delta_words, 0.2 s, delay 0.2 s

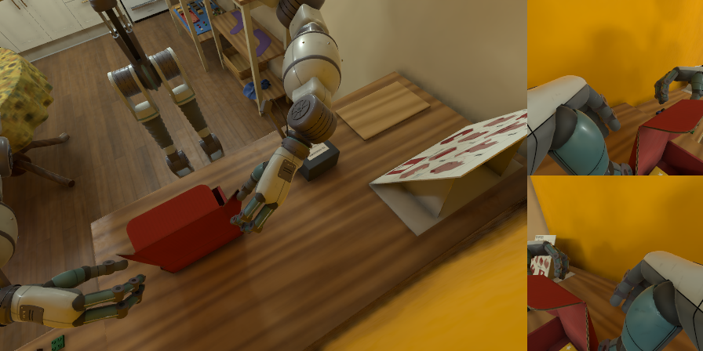R -349 503 78, 52 69 50, 82 -22 -54, 52, tips 21 22 153, 30 94 155, 5 94 155. L -108 499 220, -70 69 -17, -1 23 97, 51, tips 22 -23 153, 30 -93 155, 6 -94 155. Base. Camera 688, -10 85 52, 99 11 0

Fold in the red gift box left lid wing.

R right 1 down 1 near 1 tipaway 0t500499500i500500500m500501500 L down 1 near 1 tipaway 0 open 1t500499501i500500500m500500500 B500500500
